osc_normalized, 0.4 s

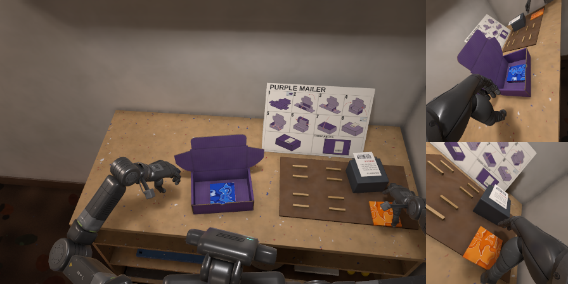R 416 -603 70, 4 0 -100, 99 -11 4, 96, tips 15 -19 119, 20 109 123, 4 114 122, -12 114 117, -28 111 98. L 478 183 173, 6 -7 -100, -60 80 -9, 37, tips 15 -21 125, 21 -72 125, 4 -73 125, -12 -73 122, -28 -75 109. Base. Camera -202 -14 1241, 63 3 -77, -1 -100 -5

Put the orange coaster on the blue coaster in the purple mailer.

[0.002, 0.001, -0.223, 0.000, 0.000, 0.000, -1.00, 0.000, 0.000, 0.000, 0.000, 0.000, 0.000, 0.000, 0.000, 0.000, 0.000, 0.000, 0.000, 0.000, 0.000, 0.000, -0.001, -0.002, 0.001, 0.000, 0.000, 0.000, 0.24, 0.000, 0.000, 0.000, 0.000, 0.000, 0.000, 0.000, 0.000, 0.000, 0.000, 0.000, 0.000, 0.000, 0.000, 0.000, 0.000, 0.000, 0.000]
